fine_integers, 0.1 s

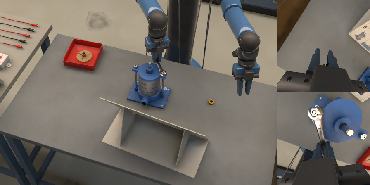R 422 9 184, 0 -1 -100, 58 -81 0, 12. L 494 402 194, 31 14 -94, 41 -91 0, 22. Base. Camera 1529 327 1426, -57 -21 -79, -33 95 -1
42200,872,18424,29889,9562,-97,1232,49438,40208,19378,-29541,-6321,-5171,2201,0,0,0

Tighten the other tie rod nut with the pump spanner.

41250,2727,18491,30835,5899,-96,0,49452,40231,19362,-29544,-6321,-5170,2201,-9,14,3
